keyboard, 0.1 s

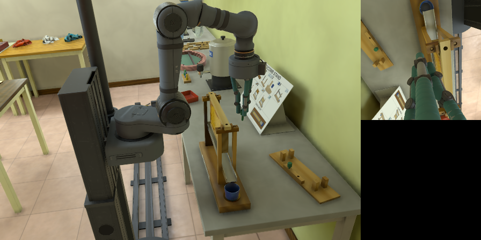R 191 507 949, 2 100 0, -80 2 -60, 17. Base. Camera 865, -3 49 87, 100 7 0

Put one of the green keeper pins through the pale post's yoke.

> a15 r1 s3 x8
